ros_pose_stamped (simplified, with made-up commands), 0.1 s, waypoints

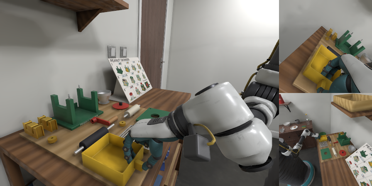R 396 -411 48, 7 -20 -98, 34 -92 21, 21, tips 16 28 124, 24 64 125, 6 64 125, -10 40 63, -21 39 57. Base. Camera 576 -223 303, -66 -69 -29, -73 68 2
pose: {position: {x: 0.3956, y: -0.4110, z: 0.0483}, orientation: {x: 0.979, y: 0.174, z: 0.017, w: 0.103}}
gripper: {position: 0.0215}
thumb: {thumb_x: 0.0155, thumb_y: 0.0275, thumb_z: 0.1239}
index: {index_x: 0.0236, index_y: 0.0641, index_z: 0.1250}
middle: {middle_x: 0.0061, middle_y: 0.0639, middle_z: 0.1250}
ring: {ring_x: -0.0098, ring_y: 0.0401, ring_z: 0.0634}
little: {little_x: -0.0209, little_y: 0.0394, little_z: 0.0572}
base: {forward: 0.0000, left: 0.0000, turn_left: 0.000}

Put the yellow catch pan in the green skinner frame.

pose: {position: {x: 0.3950, y: -0.4111, z: 0.0582}, orientation: {x: 0.978, y: 0.179, z: 0.018, w: 0.104}}
gripper: {position: 0.0070}
thumb: {thumb_x: 0.0173, thumb_y: 0.0469, thumb_z: 0.1182}
index: {index_x: 0.0225, index_y: 0.0542, index_z: 0.1223}
middle: {middle_x: 0.0060, middle_y: 0.0540, middle_z: 0.1213}
ring: {ring_x: -0.0097, ring_y: 0.0401, ring_z: 0.0595}
little: {little_x: -0.0200, little_y: 0.0394, little_z: 0.0550}
